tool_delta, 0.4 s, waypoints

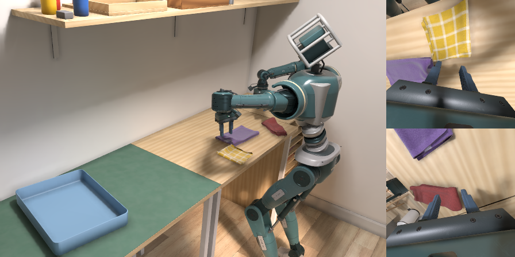R 480 826 2180, 7 99 -12, -55 13 82, 50. L 227 826 1784, 10 99 4, -88 11 -46, 44. Base. Camera 1723, 3 41 91, 100 -6 0

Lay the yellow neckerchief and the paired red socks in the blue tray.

R438488493496501511500 L584520490494494448500 B500500500
